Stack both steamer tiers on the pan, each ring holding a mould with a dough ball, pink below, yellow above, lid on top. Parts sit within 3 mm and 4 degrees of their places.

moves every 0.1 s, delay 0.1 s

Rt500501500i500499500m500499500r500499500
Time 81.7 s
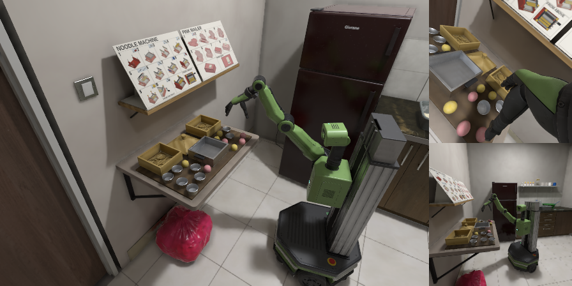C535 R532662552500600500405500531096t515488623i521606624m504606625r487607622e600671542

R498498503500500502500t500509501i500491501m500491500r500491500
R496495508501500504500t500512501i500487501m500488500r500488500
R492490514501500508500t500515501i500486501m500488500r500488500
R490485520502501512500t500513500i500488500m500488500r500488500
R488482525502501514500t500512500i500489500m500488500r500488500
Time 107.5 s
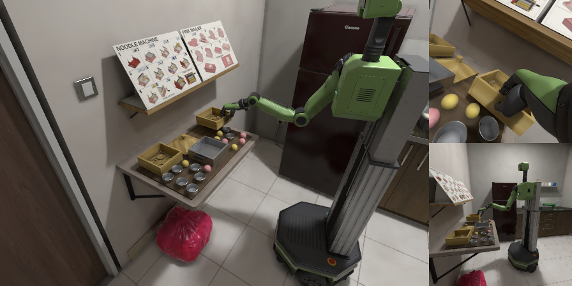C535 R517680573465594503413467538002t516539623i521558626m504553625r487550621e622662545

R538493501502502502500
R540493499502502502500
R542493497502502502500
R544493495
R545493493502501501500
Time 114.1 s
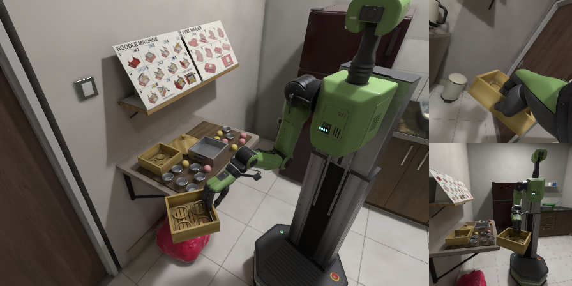C535 R496674400470592474421461453002t516539623i521558626m504553625r487550621e576673468

B500500429
B500500425
B500500422
B500500420
B500500420
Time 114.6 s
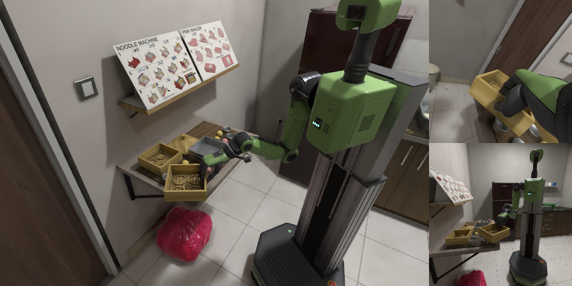C535 R490674437464592483411461477002t516539623i521558626m504553625r487550621e586673480

B500500421
R500499501500500501500 B500500424
B500500427
B500500432
B500500439
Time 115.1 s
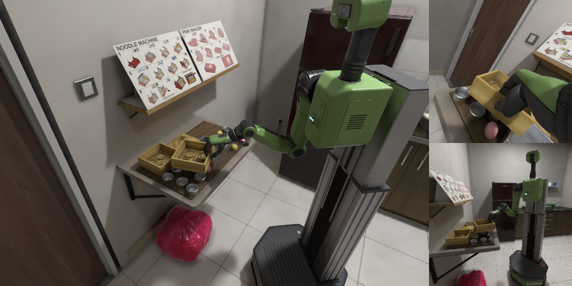C535 R495674475461592494408461504002t516539623i521558626m504553625r487550621e599673489

R500498500 B500500447
B500500455
B500500463
R500499500 B500500472
B500500483
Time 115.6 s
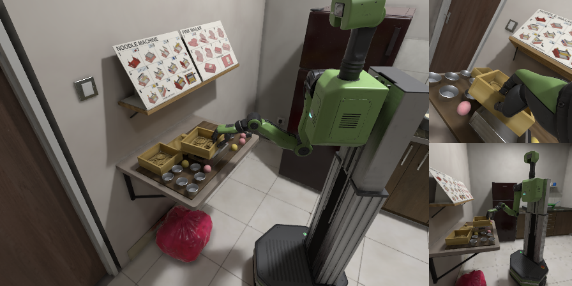C535 R503674497460592501410461520002t516539623i521558626m504553625r487550621e609673492

R499499499 B500500493
hold
R500499500
hold
hold
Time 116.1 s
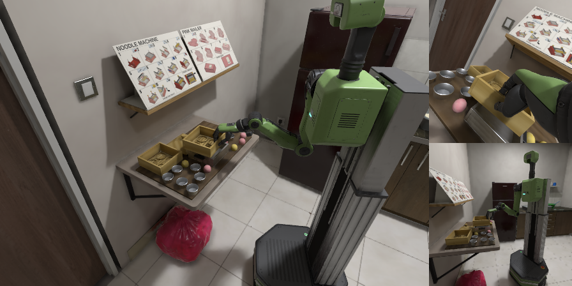C535 R504674499460592502411461522002t516539623i521558626m504553625r487550621e610673492

R505498506500502501500
R509497512500503501500
R511496515500504501500
R511496514500504501500
R507497509
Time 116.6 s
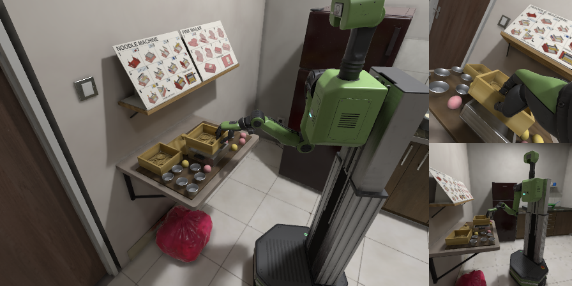C535 R508673504460592503412461526002t516539623i521558626m504553625r487550621e614673498

R502498503
hold
hold
hold
hold
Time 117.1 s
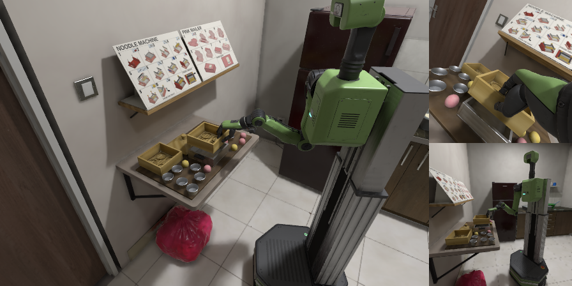C535 R509673505460592503412461527002t516539623i521558626m504553625r487550621e615672502

hold
hold
R501499501
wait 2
R500498501
hold
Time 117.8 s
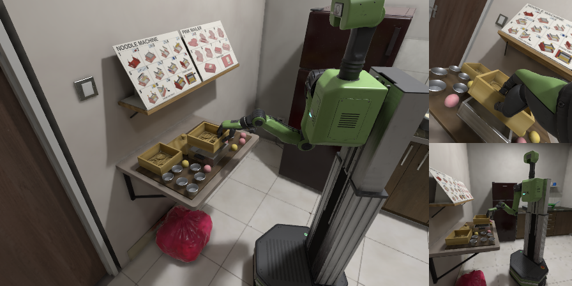C535 R509673506460592503412461527002t516539623i521558626m504553625r487550621e616672502

R500500501
R500502501500500502500
R500504501
R500505501499500503500
R500506501499500503500
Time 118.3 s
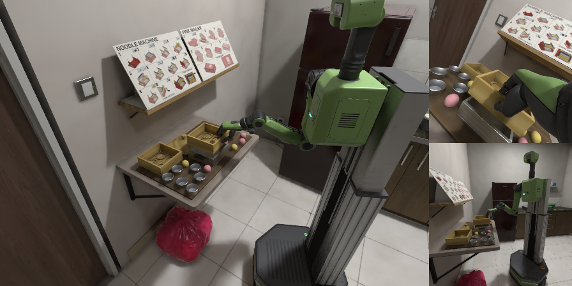C535 R509674506459591503413460527002t516539623i521558626m504553625r487550621e617672502

R501505501500500503500
R500504501
R500505501500500502500
R500506501
R501505501500500501500
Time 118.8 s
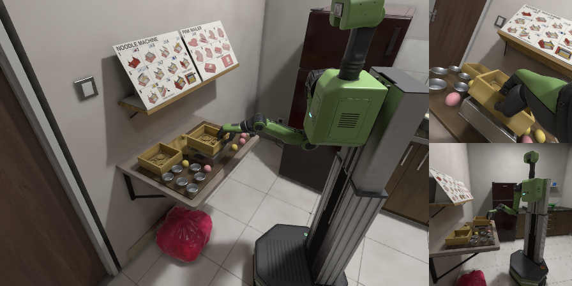C535 R509678506456590501414457527002t516539623i521558626m504553625r487550621e620671502

R501505501
R501505501
R501503500500500500500
R501500500
R501499500500500500500
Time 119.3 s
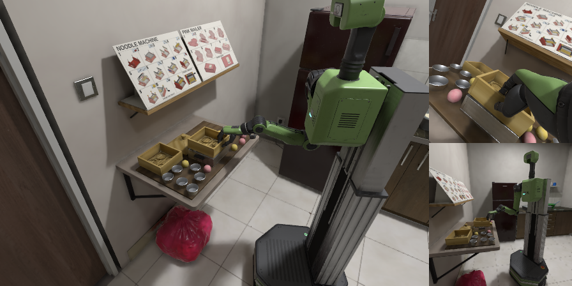C535 R509681506456590500414458528002t516539623i521558626m504553625r487550621e622671502

R500498501501500499500
hold
hold
R500499500500500500500
R500499500500500499500
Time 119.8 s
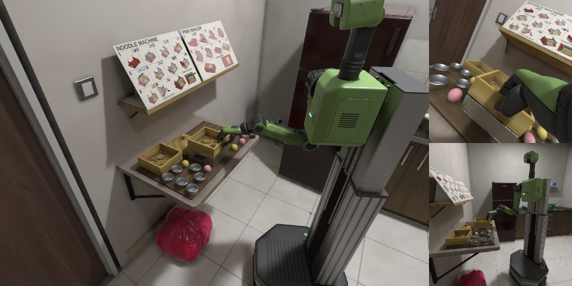C535 R509681506457590501413459527002t516539623i521558626m504553625r487550621e621671502

R499498500501500499500
hold
R500498501501500500500
R500499501
R499499501501500499500
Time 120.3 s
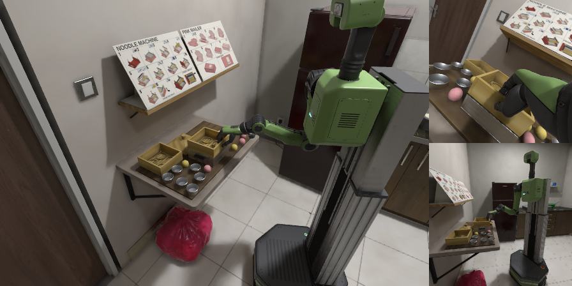C535 R509681506459591501412460527002t516539623i521558626m504553625r487550621e620672501

hold
hold
R500498500500500500500
R500498500500500499500
R500498501501500499500
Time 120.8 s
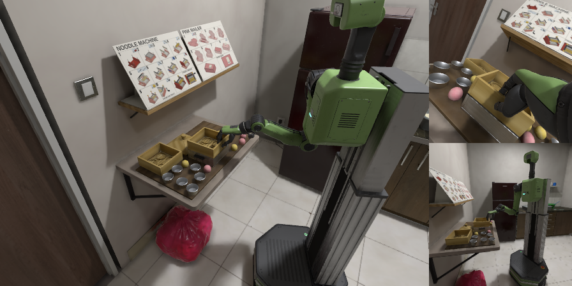C535 R509681506461592502412462527002t516539623i521558626m504553625r487550621e618672501

hold
R499498501501500500500
hold
R500499500
R501499500500500500500
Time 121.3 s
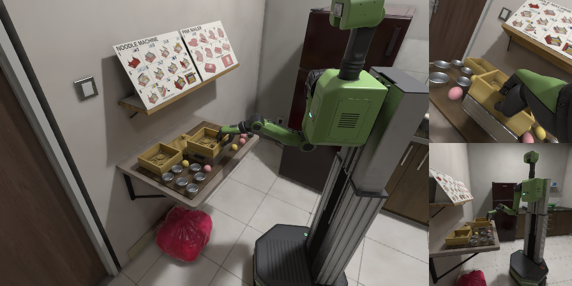C535 R508680506463593502411463527002t516539623i521558626m504553625r487550621e617672500

hold
hold
hold
R499500501
R499501501
R500502501
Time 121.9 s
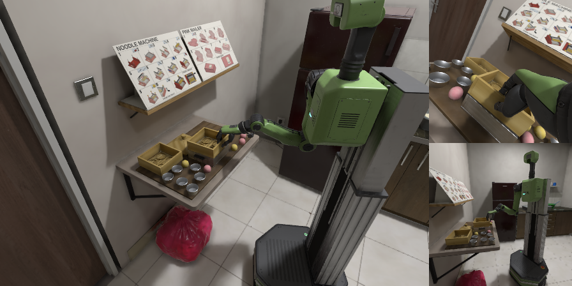C535 R509681506463593502411464527002t516539623i521558626m504553625r487550621e617672500

hold
R500500501
hold
hold
hold
R500500501500500499500t502518493i499487495m501494497r501498499
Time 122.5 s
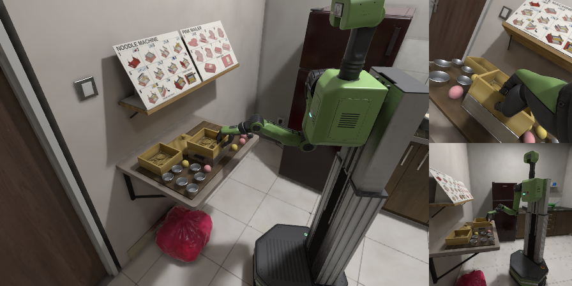C535 R508682506463593502411464527002t516539623i521558626m504553625r487550621e617672500

Rt499500500i500499500m500499500r500500501
Rt500499500i500501500m500501500r500502500
Rt500498500i500503500m500503500r500503500
Rt500497499i500503499m500504499r500504499
Rt499493500i500507500m500510500r500508499
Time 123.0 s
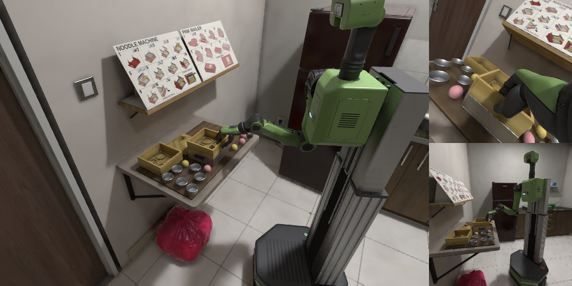C535 R508682506464593502411465527008t517535624i521560626m504556625r488552621e616672500

Rt499489500i500508499m500511500r500512500
Rt499492501i500506500
Rt499496501m500504500r500509501
hold
hold
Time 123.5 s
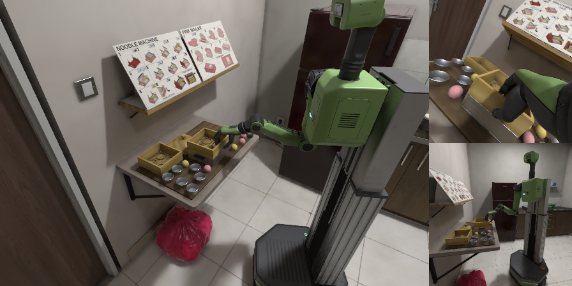C535 R508682506464593502411465527028t515525624i521568626m504567625r487566622e616672500

Ri500499500
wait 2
R500494500
R500487500500500500500
R500480500
R500478499501501500500
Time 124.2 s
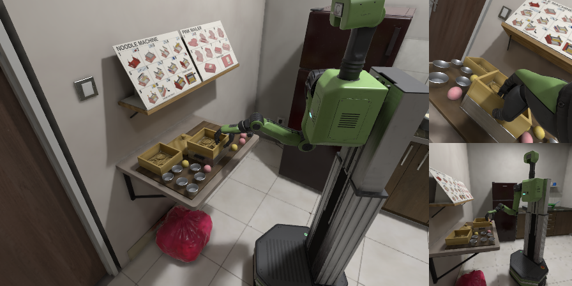C535 R508679506464593503411464527027t515525625i521568626m504568625r487568622e615672501

R500480500
R500484500
R500491500
hold
hold
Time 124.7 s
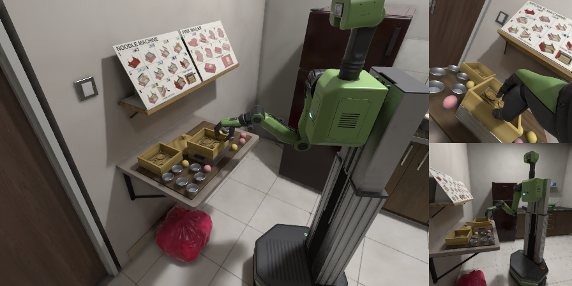C535 R508670506464593504411464528027t515525625i521568626m504568625r487568622e611672502

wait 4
R500501499
hold
hold
hold
Rt500499500i500502500
Rt499491501i499511502m500493496r500495497
Rt499478502i497525502m501481478r501481485
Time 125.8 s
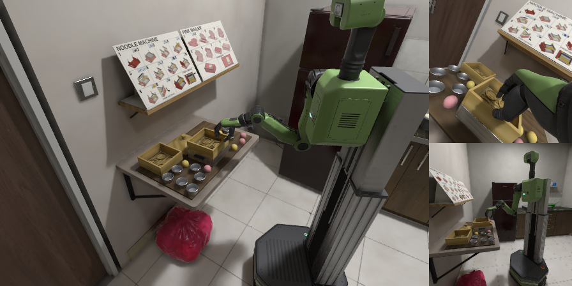C535 R508670506464593504411464528028t515525625i521568626m504568625r487568622e611672502

Rt500469500i495531499m502479463r502471464
Rt501472497i496525496m503487460r502479455
Rm502495473r501492463
Ri499506498m500498489r501501481
Rt500497499m500499495
